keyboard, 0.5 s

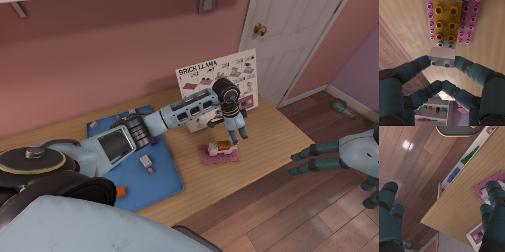R 287 323 118, 0 100 0, -88 0 48, 112, tips 19 -66 131, 19 66 131, -19 66 131, -19 -66 131. L 190 525 358, 36 92 -13, -11 18 98, 25, tips 18 20 129, 19 -21 130, -19 -5 125, -19 5 125. Base. Camera 643, 0 79 62, 100 0 0

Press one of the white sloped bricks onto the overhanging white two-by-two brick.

L> d1 f16 s1 x15
